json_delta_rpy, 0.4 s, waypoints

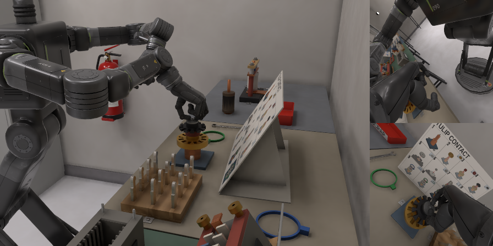R 525 -94 1038, -1 0 -100, 100 2 0, 2, tips 17 34 106, 18 58 108, 6 44 65, -9 41 57, -21 40 52. L 341 79 1102, 0 0 -100, 51 86 0, 29, tips 16 -16 107, 16 -78 108, 6 -43 74, -10 -40 66, -21 -39 59. Base. Camera 554 -1136 1430, -5 93 -36, 100 5 -1

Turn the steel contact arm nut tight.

{"right": {"position": {"x": -0.5, "y": 1.7, "z": -0.7}, "rotation": {"roll": -0.5, "pitch": -0.3, "yaw": -26.5}, "grip": 0.03, "thumb": {"thumb_x": 0.0, "thumb_y": -1.2, "thumb_z": -0.1}, "index": {"index_x": 0.0, "index_y": 1.5, "index_z": -0.1}, "middle": {"middle_x": 0.0, "middle_y": 0.0, "middle_z": -1.1}, "ring": {"ring_x": -0.1, "ring_y": -0.3, "ring_z": 0.3}, "little": {"little_x": 0.5, "little_y": -0.5, "little_z": 0.3}}, "left": {"position": {"x": 0.6, "y": 1.0, "z": -0.1}, "rotation": {"roll": -0.5, "pitch": 0.4, "yaw": 0.3}, "thumb": {"thumb_x": -0.1, "thumb_y": 0.2, "thumb_z": 0.0}, "index": {"index_x": 0.0, "index_y": -0.1, "index_z": 0.0}, "middle": {"middle_x": 0.0, "middle_y": 0.1, "middle_z": -0.8}, "ring": {"ring_x": 0.0, "ring_y": 0.0, "ring_z": 0.1}, "little": {"little_x": -0.1, "little_y": 0.0, "little_z": 0.4}}, "base": {"forward": 0.6, "left": 0.0, "turn_left": 0.0}}
